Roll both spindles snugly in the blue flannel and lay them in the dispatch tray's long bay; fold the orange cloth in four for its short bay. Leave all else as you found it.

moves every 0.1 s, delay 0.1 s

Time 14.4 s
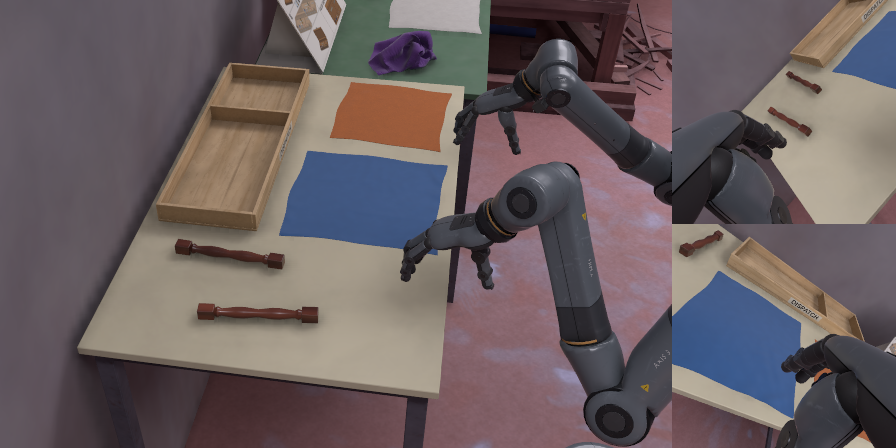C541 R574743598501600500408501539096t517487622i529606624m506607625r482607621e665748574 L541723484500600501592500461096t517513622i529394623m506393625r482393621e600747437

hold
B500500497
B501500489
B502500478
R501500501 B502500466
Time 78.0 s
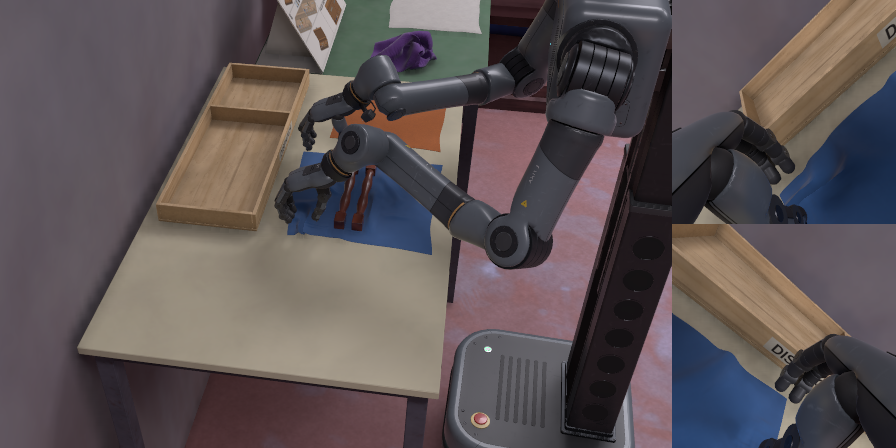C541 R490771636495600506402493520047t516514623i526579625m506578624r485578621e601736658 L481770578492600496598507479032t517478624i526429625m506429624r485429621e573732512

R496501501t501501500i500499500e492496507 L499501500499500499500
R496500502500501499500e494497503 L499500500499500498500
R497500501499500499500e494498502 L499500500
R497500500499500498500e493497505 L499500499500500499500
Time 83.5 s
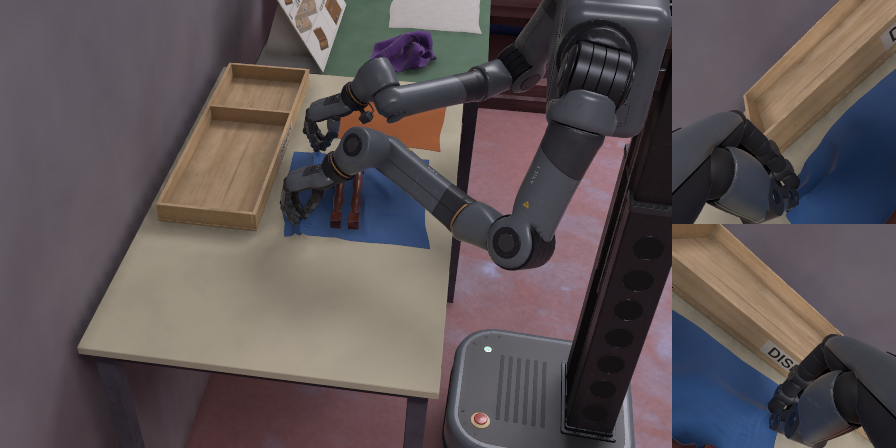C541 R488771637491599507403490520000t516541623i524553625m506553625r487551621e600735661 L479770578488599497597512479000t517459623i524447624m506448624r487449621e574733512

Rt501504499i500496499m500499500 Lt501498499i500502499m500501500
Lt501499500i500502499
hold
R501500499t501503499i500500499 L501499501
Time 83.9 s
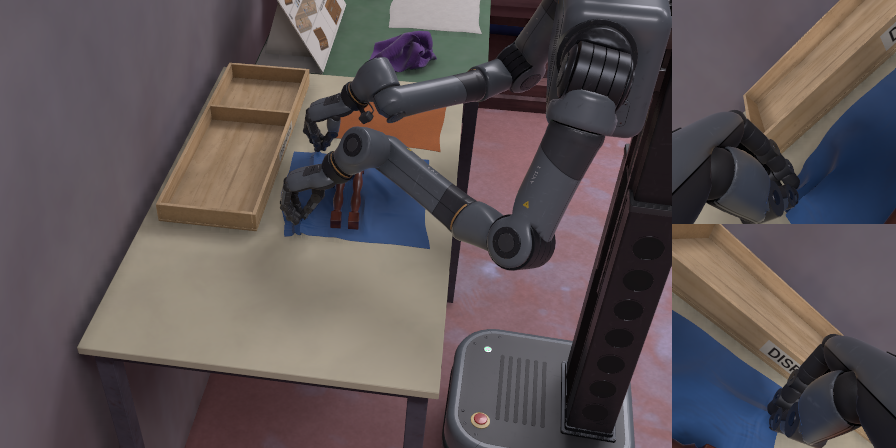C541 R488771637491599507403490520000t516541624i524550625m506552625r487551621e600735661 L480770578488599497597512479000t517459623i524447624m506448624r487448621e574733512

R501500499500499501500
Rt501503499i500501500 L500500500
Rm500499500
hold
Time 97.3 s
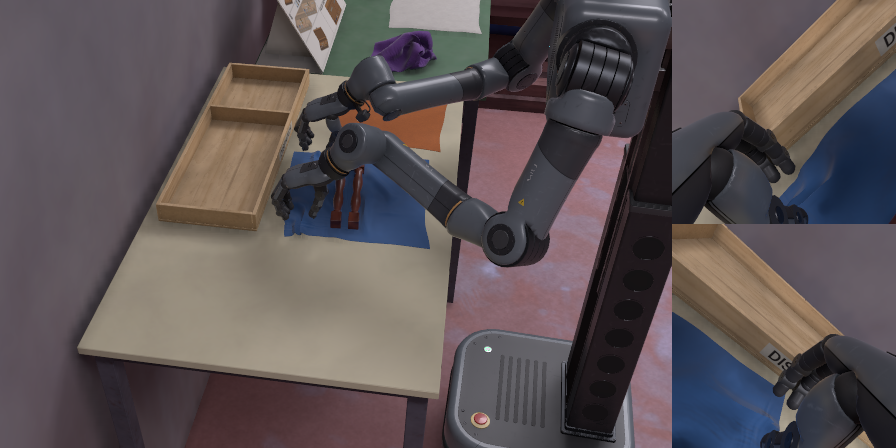C541 R487771637493600507402492519038t516519623i526574626m506571625r485569621e598735662 L479770580490599497597509478037t517481624i526428625m506426624r485430621e572733513

R496499501 L499499505500501499500
R497499500499499499500i500500499r500502500 L499499505500501498500r500498500
R497500500499499499500t500501500i500499499 L498499505
R496500501500499499500 L498500505500501498500
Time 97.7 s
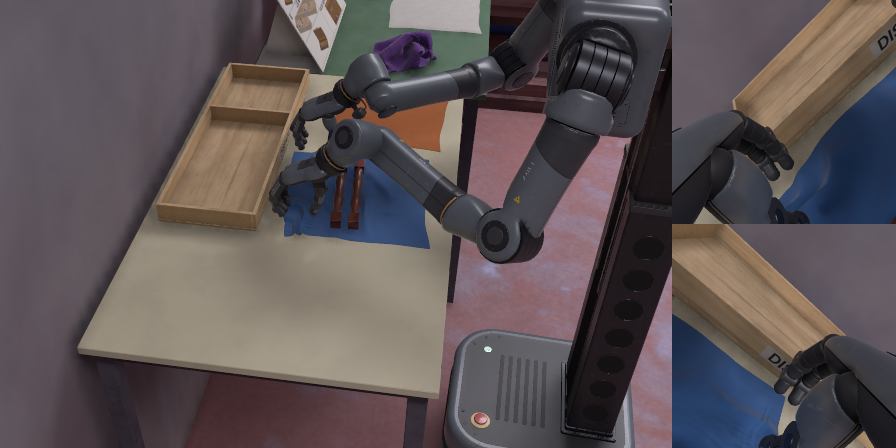C541 R485771637495600506402494517041t516517623i526576625m506575625r485575621e596734662 L478769583493600496597506476042t517483623i526424625m506424625r485424621e570732515

R496499501500499498500 L498500505
R496499501 L498499505499501499500
R497499501500499499500 L499499505499501498500
R498503501500499499500 L499503504
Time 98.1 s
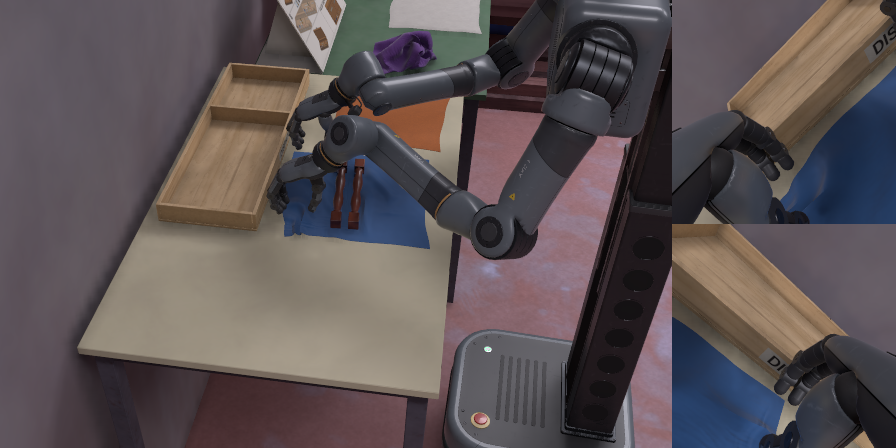C541 R484770638497600506401496516040t516518623i526575624m506575625r485575621e593733662 L477769585495600496597504475042t517483623i526424625m506424625r485424621e568732517

R499512501 L499512502
R499517500 L500517501
R500513499 L501513500
R500508500 L500508500
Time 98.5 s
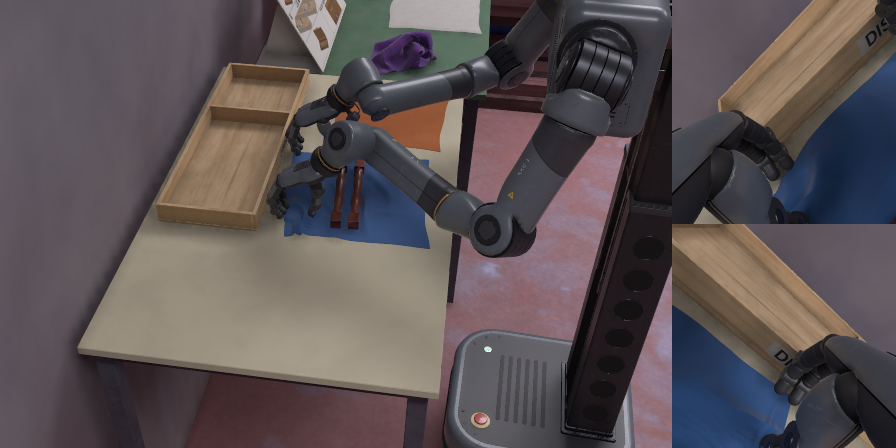C541 R483775638498600506401497515040t516518623i526575624m506575625r485575621e593733661 L477774586496600495597503474042t517483623i526424625m506424625r485424621e567732518

R500507500 L500507499
R500506500 L500506499
hold
R500505501t501500500
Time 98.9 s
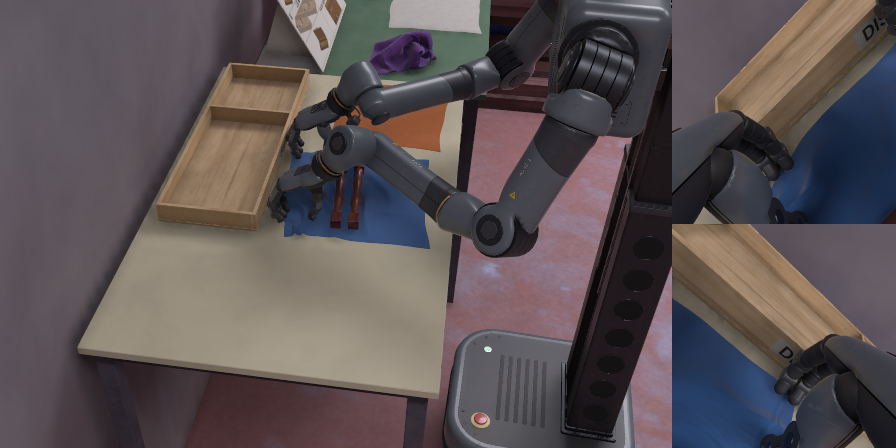C541 R483777638498600506401497515039t516519623i526575624m506575625r485575621e593733661 L478776586496600496597503474041t517482623i526424625m506424625r485424621e568732519

hold
hold
R499505501m500499499r500496500 L498505500i500501500m500501500r500503500
R498506501500500499500t501504500i500498500m500498499r501494500 L497506500t501494500i500504499m500503499r501507500
R497506501t501509499i500495499m500497499 L497506500t501488499i499507499m500504499
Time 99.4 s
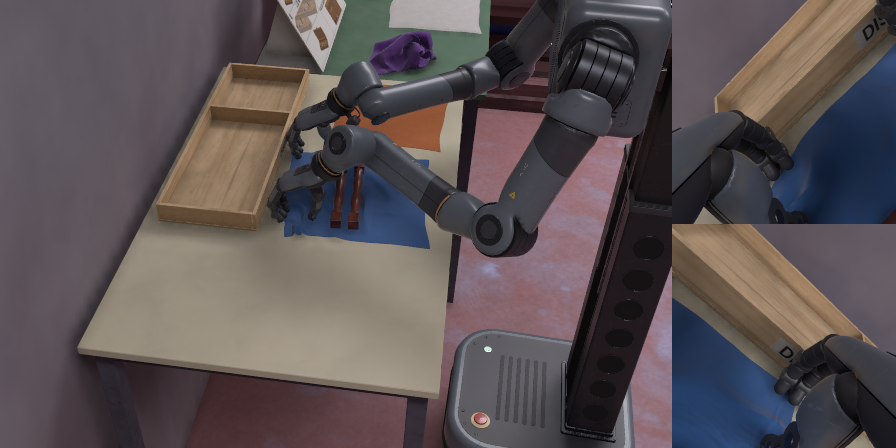C541 R483777638498600506401497515039t516519623i526575624m506574625r485575621e593733661 L477776586496600496597503474042t516483623i526425625m506425625r485424621e568732519

R496506501t501510499 L496506500t502483498i499509499m500505499
R496506502500501501500t502515498i500494499m500496500r500498500 L495506500t502483497i499507499m500504499r500503500
R496505502t502510499r500498500 L495506500500500501500t502486497i500506499m500505499r500504500
R496505501500500501500t502511498i500495500m500496500r500497500 L496505501t501490498i500505499m500505500r500505500
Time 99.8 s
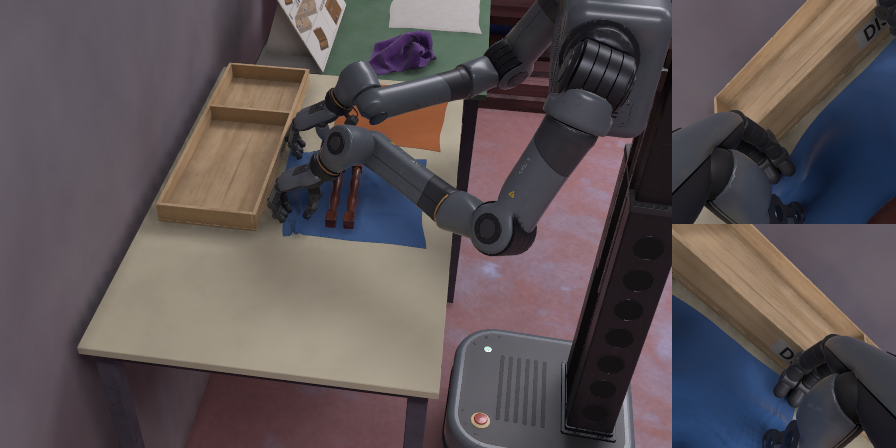C541 R482777638499600505401498515029t516525623i526569623m506571624r485569621e592733660 L477776586496600495597503474024t517472622i525434624m506430624r485431621e567732519

R496505501t501506499m500497500r500497500 L496504500500500501500i500504500m500504500
R497505501501500502500t501508499i500496500m500496500r500497500 L497504500500500501500t500496500i500503500m500503500r500504500
R497504501t501508498i500495499m500496499r500496500 L497504500500500501500t500496500i500503500m500504500r500504500
R497504501500500501500t501508498m500496499 L497503500500500501500t500496500i500503500r500504500
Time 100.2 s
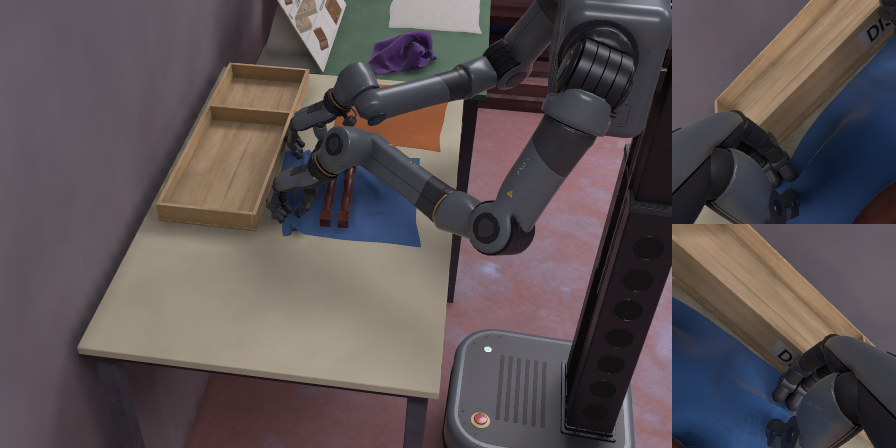C541 R481777638497600506401496515016t517533621i525564623m506566624r486566621e592732660 L475777587494600496596505474009t518463620i525440623m506435623r486436621e567732520

R497504501500500501500t501507498i500496499m500496499r500496500 L496504500t500495499i500504500m500504500r500504500
R497503501 L496504500500500501500t500495499m500504500r500503500
R497503501500500501500t500503500i500498500m500498500 L497503500t501495499i500503500r500503500
R497502501i500498500r500498500 L497503500i500502500m500503500r500503500
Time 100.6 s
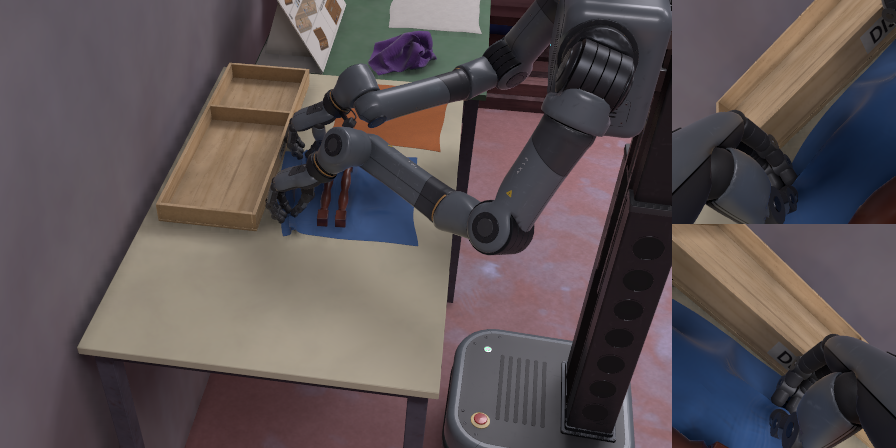C541 R480778638495600506401494515002t518541619i525559622m506561622r486561621e592733660 L474777587492600496596507474000t517459620i524444622m506440624r486441621e567732520

R497502501t500502500i500498500m500499500r500498500 L497503500500500501500t501495498i500503499m500503499r500503500
R497502501500500500500t500503500i500498500m500499500r500497500 L497503500t501494498i500504499m500503499r500503500
Ri500498500
R498501501t500504499i500497500m500500501r500498500 L499502500
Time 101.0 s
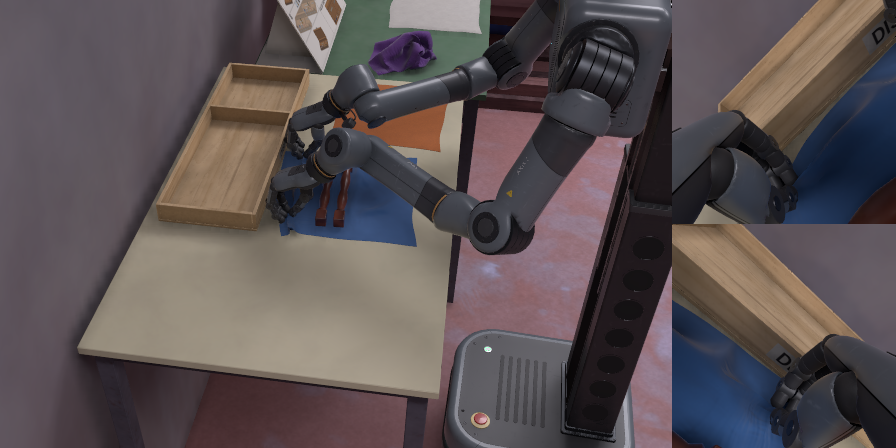C541 R479778638494600506401493515000t518542620i525558622m506558622r486559621e591732660 L473777587491600497596508474000t517458620i524445623m506443623r487444621e567732520

Ri500496500m500499501r500498500 L499502500t501494498i500504499m500501500r500501500
Ri500496499r500498500
R499501501t500505499i500496499m500498500r500498500 Lt501493498i500505499
Ri500496499r500498500 Lm500501500r500501500
Rt501506498
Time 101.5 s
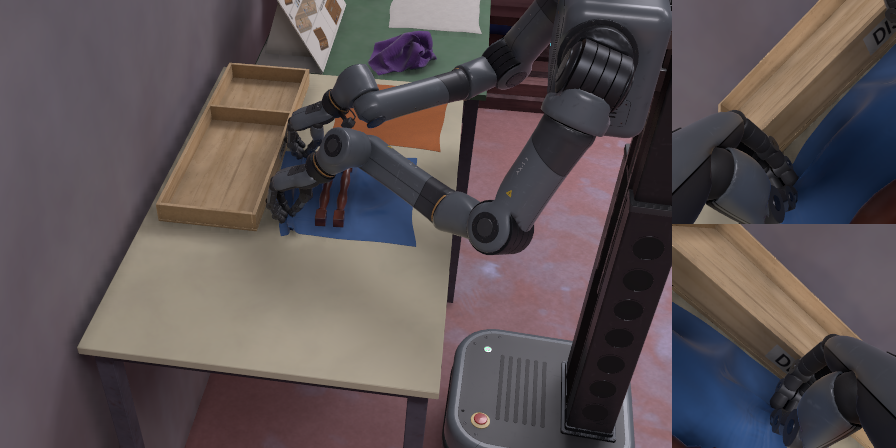C541 R479778639494600506401493515000t518542621i524557623m506556623r487555621e591732660 L473777587491600497596508474000t517458621i524445623m506445623r487446621e567732520

Rt501507498i500494499m500498500r500498500 Lt502492498i500505498m500502500r500502500
hold
R499500500 L499501500
R500500500t501508497i499493497m500498499r500498500 L499500500t502492497i499506498m500501500r500501500
R499499500 L499499500
hold
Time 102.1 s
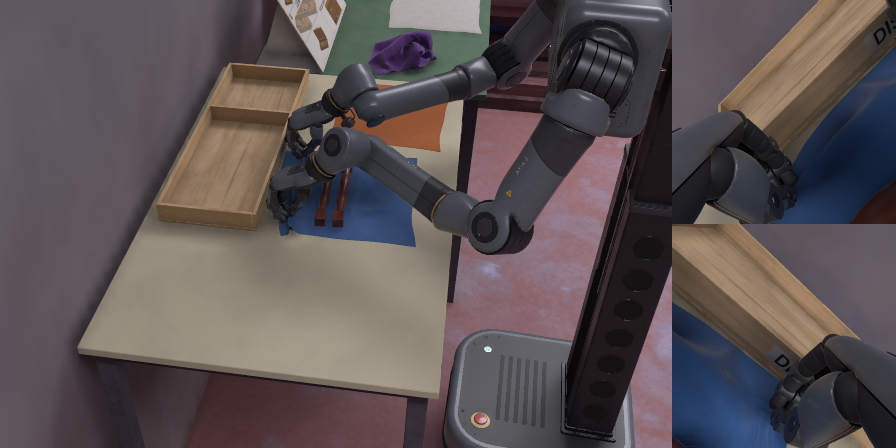C541 R479777639494600506401493515000t517543621i524556624m506554623r487553621e591732660 L473776587491600497596508474000t516457621i524445624m506446623r487448621e566732520

R500498500 L500498499m500502499
R501498500 Li499507498r500501500
R501496500 L501496500
R502493500 L503493500
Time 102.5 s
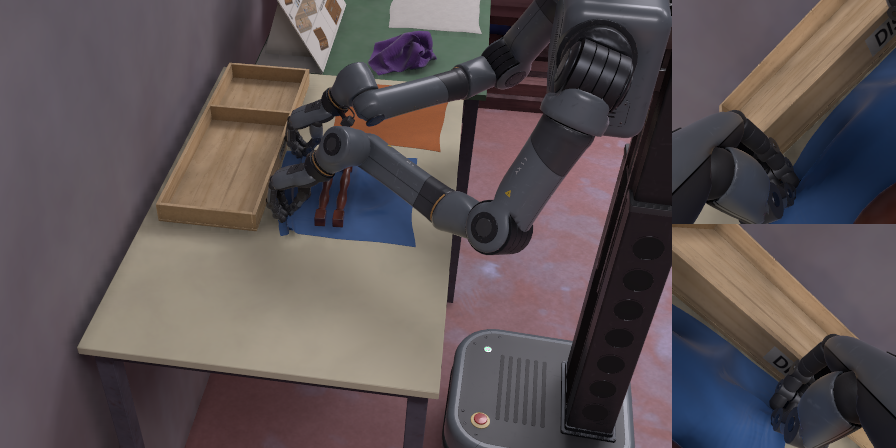C541 R479777639494600506401493515000t517543621i524556624m506554623r487552621e591732660 L473776587491600497596508474000t517455620i524447623m506447623r487449621e566732520

R505488499501500502500 L505488499501500501500
R507486499501500504500 L506486498501500503500t500507503i500500501m500499502r500503500
R505490499 L505491498t500504503i500503501m500502502
Li500504500m500503501
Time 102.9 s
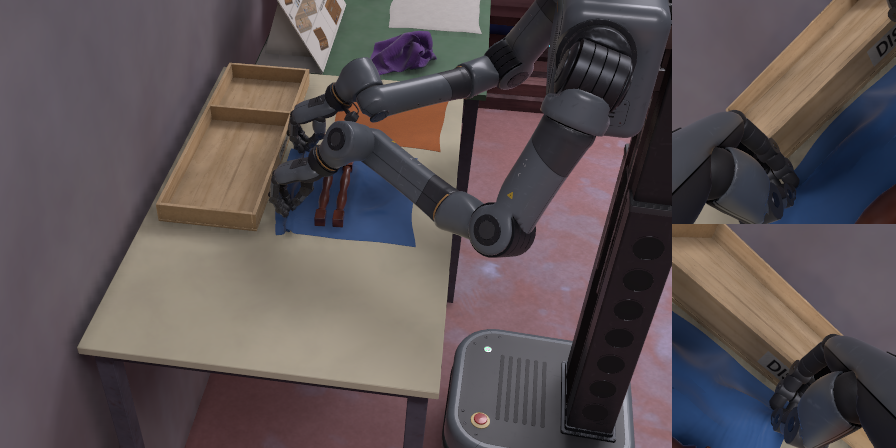C541 R481772638491599507402490515000t517543621i524556624m506554623r487552621e594733661 L474771586489599497596510474000t516456621i524446624m506446623r487450621e568732518

Lt501498501i499506499m500505500
L499501501500500500500t501499500i500502499m500501500r500497500
Lt501496499i500502499m500501499
R501500500 L500499500t501497499i500501499m500500499
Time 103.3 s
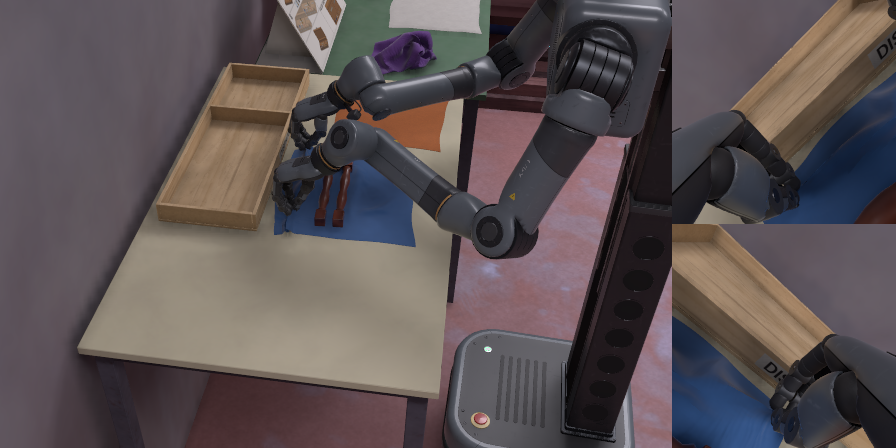C541 R481771638491599507402490515000t517543621i524556624m506554623r487552621e594733661 L475771586488599497596511474000t516460624i524449625m506449625r487452621e568732518

hold
Lt501496499
hold
hold
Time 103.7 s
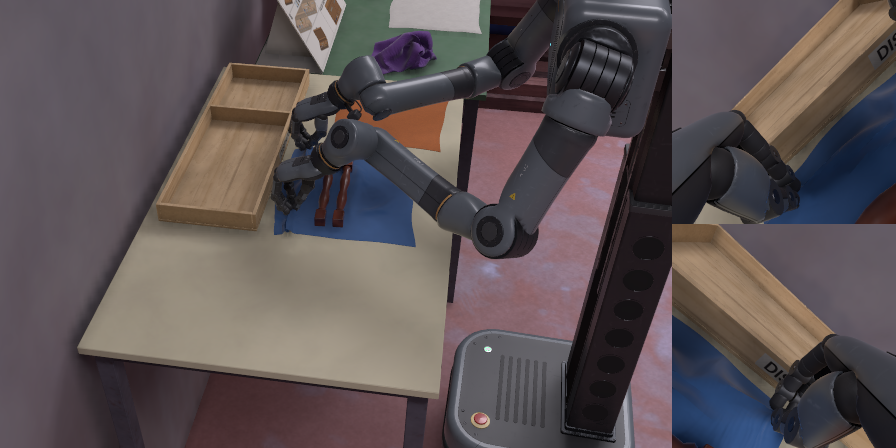C541 R481771638491599507402490515000t517543621i524556624m506554623r487552621e594733661 L475770586488599497596511474000t516461624i524451624m506449624r487449621e568732518

hold
Li500499500
hold
hold
hold
Lt501497499
Li500498500
Li500498500
hold
Lt501496499
hold
Li500498500
Li500498500
Lt500497499i500498500
Li500498500
Li500498500
Li500498500m500501500
Li500498500
Li500498500
Li500498500
Li500498500
Li500498500
Li500498500
Li500498500
Li500498500
Li500498500
Li500498500
Li500498500
Li500498500
Li500498500
Li500498500
Li500498500
Li500498500
Li500498500
Li500498500
Li500498500
Li500498500
Li500498500
Li500498500
Li500498500
Li500498500
Li500498500
Li500498500
Li500498500
Li500498500
Li500498500
Li500498500
Li500498500
Li500498500
Li500498500
Li500498500
Li500498500
Li500498500
Li500498500
Li500498500
Li500498500
Li500498500
Li500498500
Li500498500
Li500498500
Li500498500
Li500498500
Li500498500
Li500498500
Li500498500
Li500498500
Li500498500
Li500498500
Li500498500
Li500498500
Li500498500
Li500498500
Li500498500
Li500498500
Li500498500
Li500498500
Li500498500
Li500498500
Li500498500
Li500498500
Li500498500
Li500498500
Li500498500
Li500498500
Li500498500
Li500498500
Li500498500
Li500498500
Li500498500
Li500498500
Li500498500
Li500498500
Li500498500
Li500498500
Li500498500
Li500498500
Li500498500
Li500498500
Li500498500
Li500498500
Li500498500
Li500498500
Li500498500
Li500498500
Li500498500
Li500498500
Li500498500
Li500498500
Li500498500
Li500498500
Li500498500
Li500498500
Li500498500
Li500498500
Li500498500
Li500498500
Li500498500
Li500498500
Li500498500
Li500498500
Li500498500
Li500498500
Li500498500
Li500498500
Li500498500
Li500498500
Li500498500
Li500498500
Li500498500
Li500498500
Li500498500
Li500498500
Li500498500
Li500498500
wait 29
L500500503500501499500i500495501
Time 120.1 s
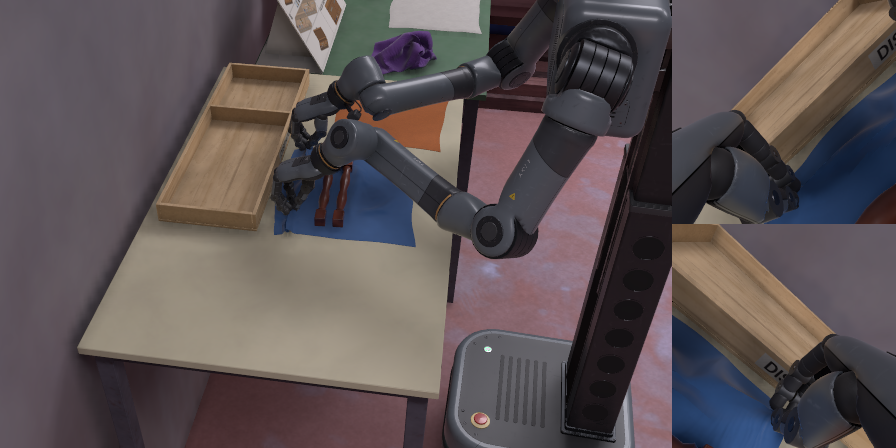C541 R481771638491599507402490515000t517543621i524556624m506554623r487552621e594733661 L475770586488599497596511474000t515461624i524451625m506449625r487449621e568732518

L500499506500502499500t500501499i501494501m500497500r500496500
R499500500 L499499508500503498500t500509500i501487501m500491501r499489500
L499499508499503498500t500515500i502483500m500487500r499486500
L499499508499503498500t501514500i502483499m500487499r499490499
